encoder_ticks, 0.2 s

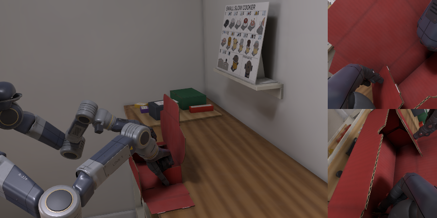R joints 30 72 -69 77 70 -66 -42, 610 -81 876, 36 -15 -92, 27 96 -5, 0, tips 11 34 125, 18 44 123, 6 45 62, -10 43 55, -22 42 51. L joints 20 51 -54 109 5 -94 38, 552 92 938, 34 8 -94, -94 6 -34, 95, tips 14 9 123, 20 -95 127, 4 -106 125, -12 -107 122, -28 -105 102. Torso joints 472. Base. Camera 445 -1094 1421, 17 95 -28, 98 -19 -6
2387,2865,1262,2929,2849,1302,1572,0,11,34,125,18,44,123,6,45,62,-10,43,55,-22,42,51,2275,2630,1436,3284,2106,980,2476,95,14,9,123,20,-95,127,4,-106,125,-12,-107,122,-28,-105,102,472,0,0,2048

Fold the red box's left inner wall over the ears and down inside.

2382,2854,1255,2911,2853,1306,1557,1,18,69,110,23,19,108,6,45,62,-11,42,56,-21,41,51,2233,2700,1430,3220,2174,889,2386,94,15,7,123,21,-96,127,4,-107,125,-12,-107,122,-28,-105,102,471,0,0,2048
